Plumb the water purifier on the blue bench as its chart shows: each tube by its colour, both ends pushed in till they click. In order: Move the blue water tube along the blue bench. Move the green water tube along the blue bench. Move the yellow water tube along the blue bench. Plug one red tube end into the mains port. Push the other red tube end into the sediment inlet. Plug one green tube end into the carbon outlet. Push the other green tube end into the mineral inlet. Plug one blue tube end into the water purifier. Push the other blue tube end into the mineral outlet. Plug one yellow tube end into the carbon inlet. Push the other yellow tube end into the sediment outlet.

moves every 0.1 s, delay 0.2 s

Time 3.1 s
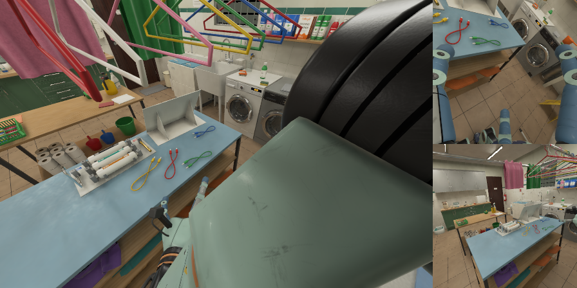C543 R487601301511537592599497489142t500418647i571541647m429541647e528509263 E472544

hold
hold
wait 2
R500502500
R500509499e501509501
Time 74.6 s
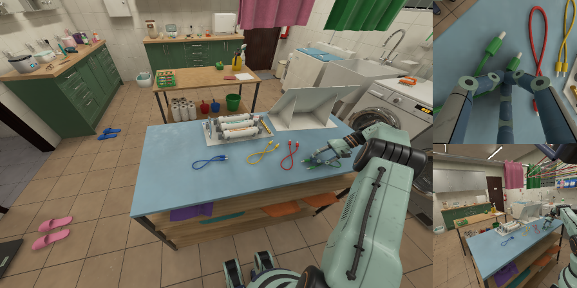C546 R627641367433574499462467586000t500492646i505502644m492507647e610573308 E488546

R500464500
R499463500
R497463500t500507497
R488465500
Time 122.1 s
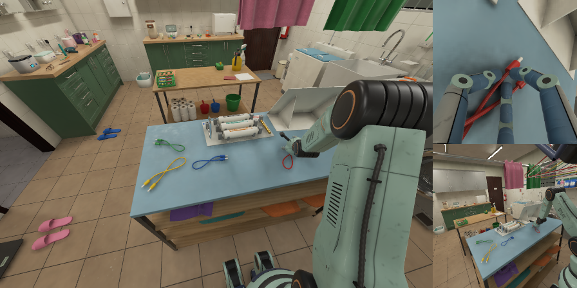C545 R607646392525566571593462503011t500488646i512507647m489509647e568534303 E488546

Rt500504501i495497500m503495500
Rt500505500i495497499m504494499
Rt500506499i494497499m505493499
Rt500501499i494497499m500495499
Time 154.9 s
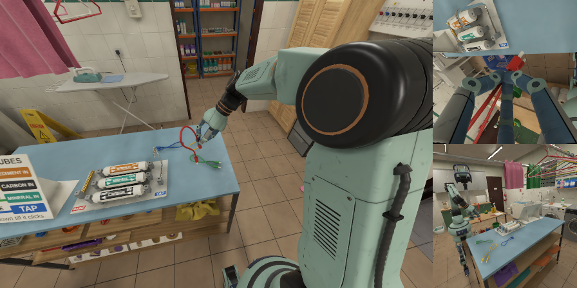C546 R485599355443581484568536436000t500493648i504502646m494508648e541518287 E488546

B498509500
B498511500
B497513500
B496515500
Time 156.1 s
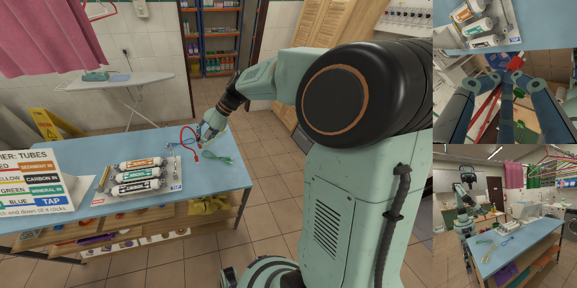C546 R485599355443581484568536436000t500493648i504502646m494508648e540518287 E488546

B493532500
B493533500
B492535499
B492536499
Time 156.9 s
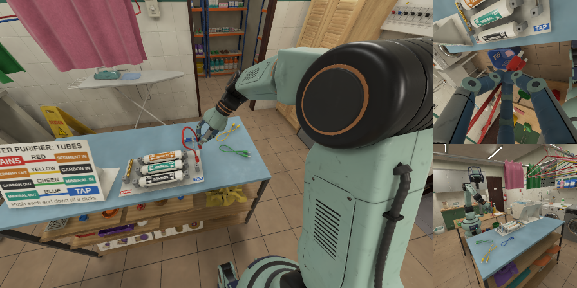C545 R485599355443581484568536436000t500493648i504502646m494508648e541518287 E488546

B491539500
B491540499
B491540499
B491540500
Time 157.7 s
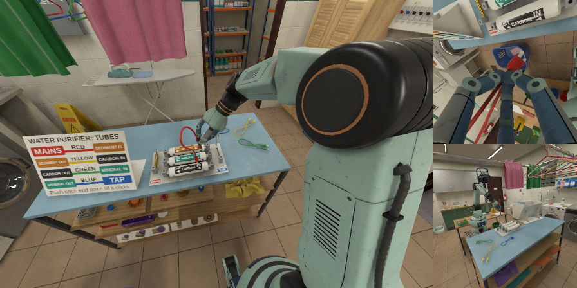C545 R485599355443581484568536436000t500493648i504502646m494508648e541518287 E488546

B492538499
B492537499
B492536500
B492534500
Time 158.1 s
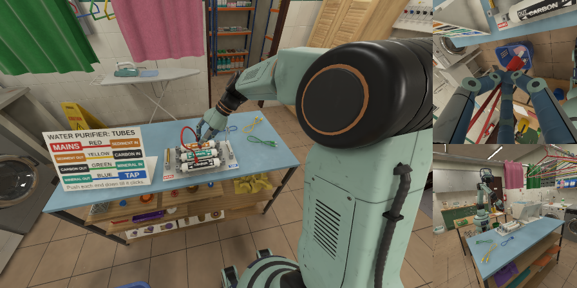C545 R485599355443581484568536436000t500493648i504502646m494508648e541518287 E488546

B492533500
B493532500
B493531500
B494529499
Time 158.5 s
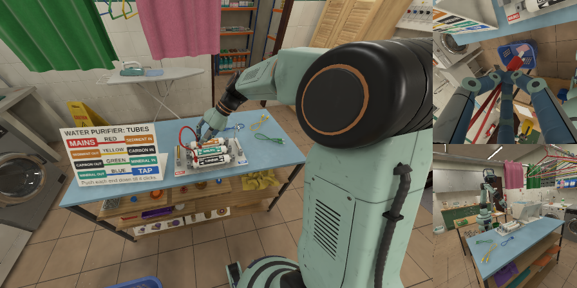C545 R485599355443581484568536436000t500492648i504502646m494508648e541518287 E488546

B494527499
B494525500
B495523500
B495521500
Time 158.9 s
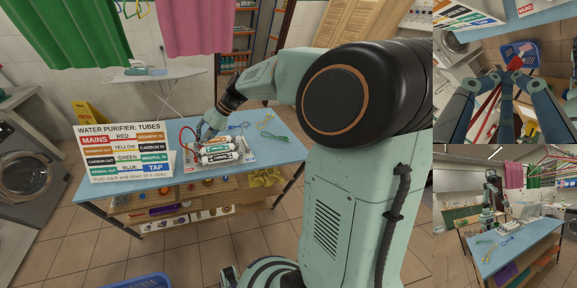C546 R485599355443581484568536436000t500492648i504502646m494508648e541518287 E488546

B496519500
B496517500
B497515500
B497512500
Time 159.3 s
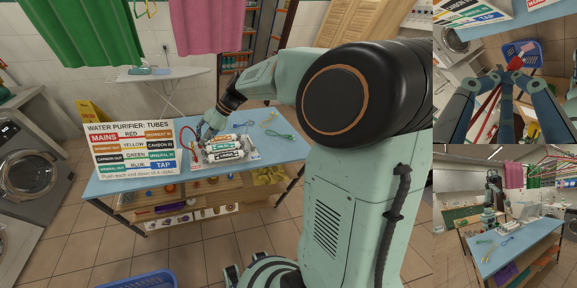C545 R485599355443581484568536436000t500492648i504502646m494508648e541518287 E488546

B498509500
B498507500
B499505500
B500503500
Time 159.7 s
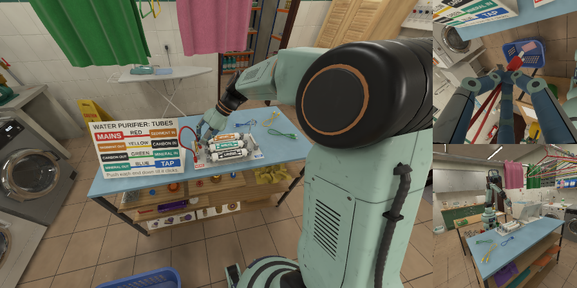C545 R485599355443581484568536436000t500492648i504502646m494508648e541518287 E488546

hold
hold
hold
hold
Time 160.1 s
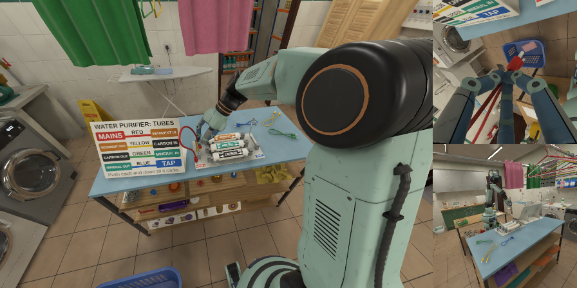C546 R485599355443581484568536436000t500492648i504502646m494508648e541518287 E488546

hold
hold
hold
hold
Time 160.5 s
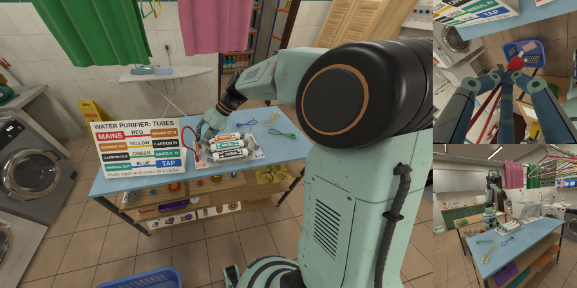C545 R485599355443581484568536436000t500492648i504502646m494508648e541518287 E488546

hold
hold
hold
hold
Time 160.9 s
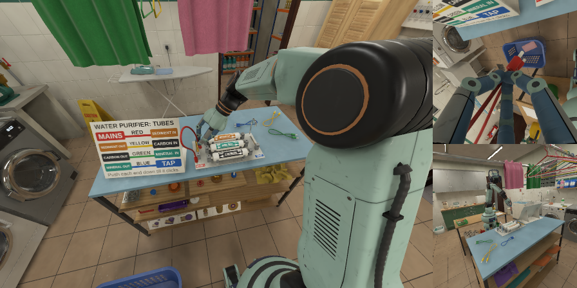C545 R485599355443581484568536436000t500492648i504502646m494508648e541518287 E488546

hold
hold
hold
hold
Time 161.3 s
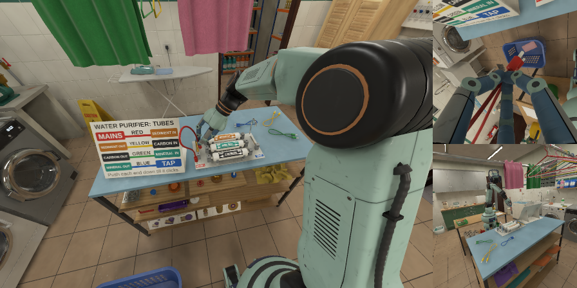C545 R485599355443581484568536436000t500492648i504502646m494508648e541518287 E488546

hold
hold
hold
hold
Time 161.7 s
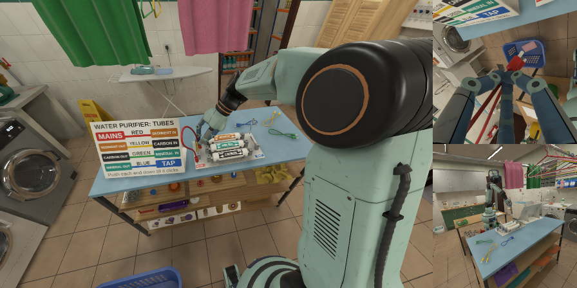C545 R485599355443581484568536436000t500492648i504502646m494508648e541518287 E488546

hold
hold
hold
hold
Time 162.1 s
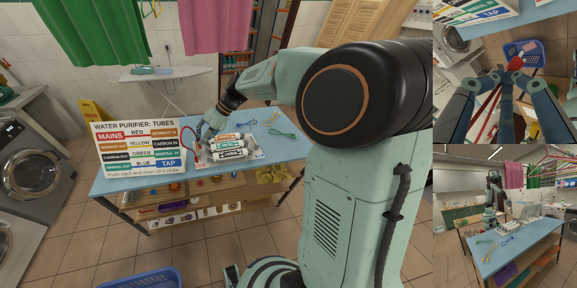C545 R485599355443581484568536436000t500492648i504502646m494508648e541518287 E488546

hold
R495516515500498500500
R490533530500497500500
R488540537500497501500t500512494i490494494m511489492
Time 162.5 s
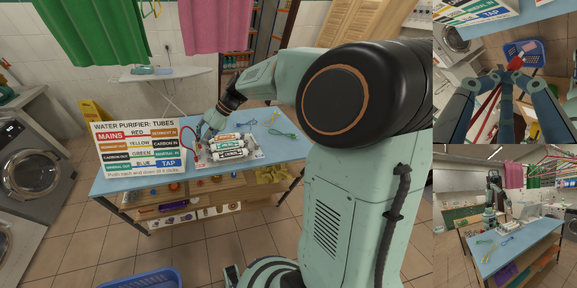C545 R484602358443581484569536437000t500492648i504502646m494508648e540520291 E488546

R489539536501496501500t500514493i488493492m513488490
R489539534501496501500t500515492i486492491m515487489
R489539535501497501500t500517491i484491489m517486487
R489539536502497501500t500518490i483490488m519485486
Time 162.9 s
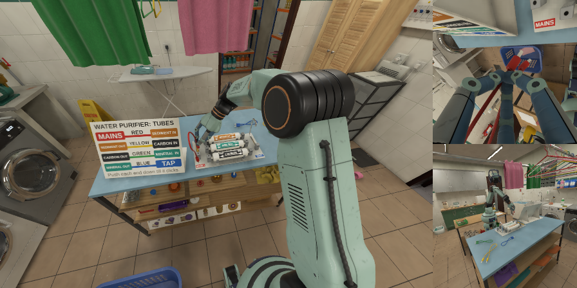C545 R479619373444580480573536442000t500493648i504502646m494508648e535535309 E488546

R489536533502497501500t500519489i481489486m520484484
R493522520
R498508507
hold
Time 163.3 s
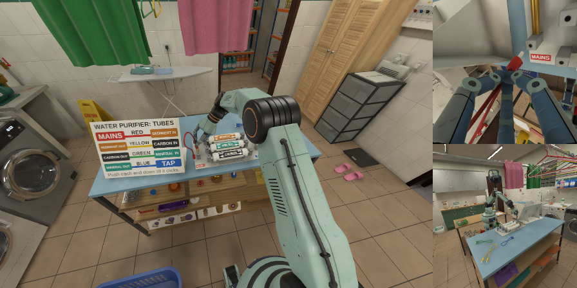C546 R475633386444580478575538445000t500493648i504502646m495508648e531552321 E488546

Rt500515492i486492491m515487489
Rt500511495i491494495m510490493
hold
hold
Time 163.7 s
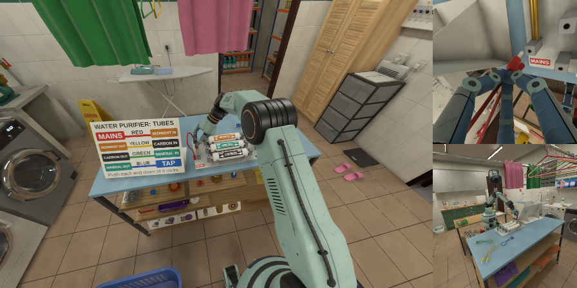C546 R475633386444580479574538445000t500493648i504502647m494508648e531552321 E488546

hold
Ri491494494
hold
hold
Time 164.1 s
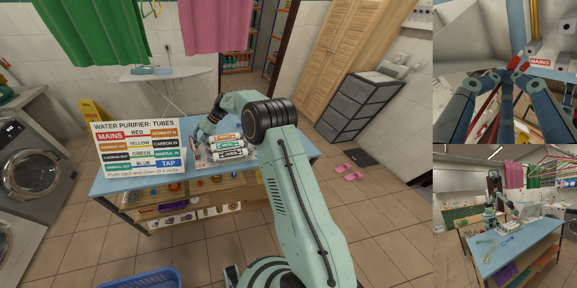C545 R475633386444580480574538445000t500493649i504502647m494508648e531552321 E488546

hold
hold
hold
hold
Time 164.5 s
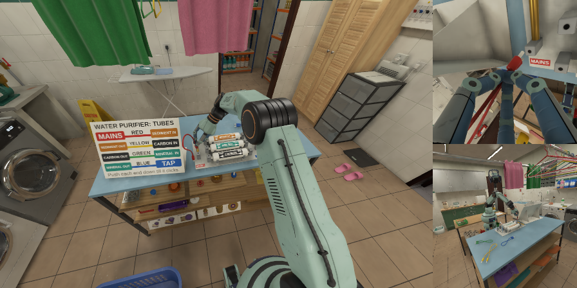C545 R475633386444580480574538445000t500493649i504502647m494508648e531552321 E488546

hold
hold
hold
hold
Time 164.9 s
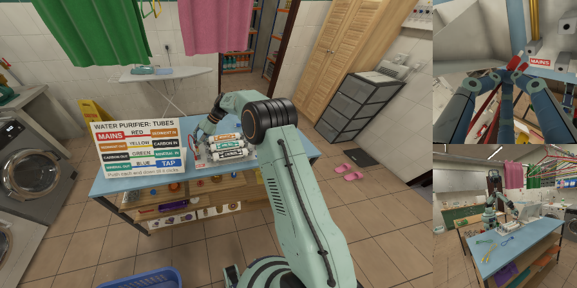C545 R475633386444580480574538445000t500493649i504502647m494508648e531552321 E488546

hold
hold
hold
hold
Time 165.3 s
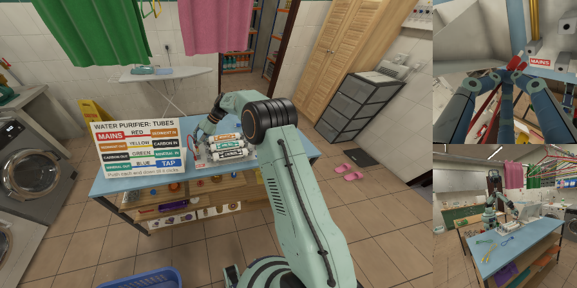C545 R475633386444580480574538445000t500493649i504502647m494508648e531552321 E488546

hold
hold
hold
hold
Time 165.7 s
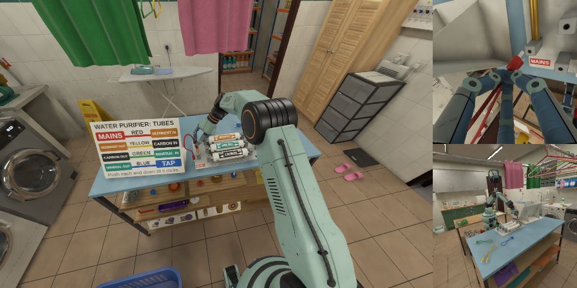C545 R475633386444580480574538445000t500493649i504502647m494508648e531552321 E488546

hold
hold
hold
hold
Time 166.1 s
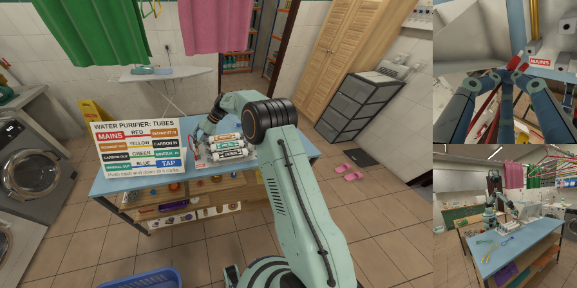C545 R475633386444580480574538445000t500493649i504502647m494508648e531552321 E488546

hold
hold
hold
hold
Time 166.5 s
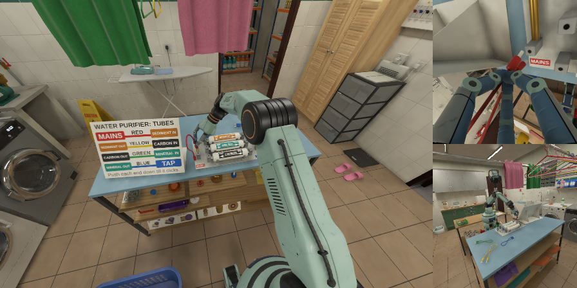C545 R475633386444580480574538445000t500493649i504502647m494508648e531552321 E488546

hold
hold
hold
hold
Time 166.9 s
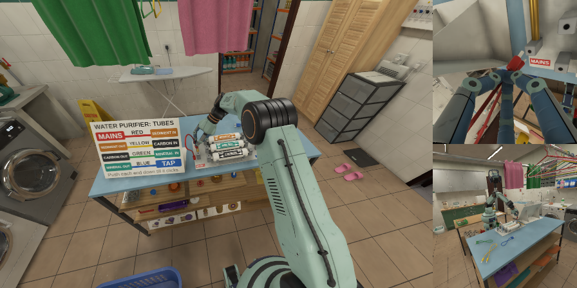C545 R475633386444580480574538445000t500493649i504502647m494508648e531552321 E488546

hold
hold
hold
hold
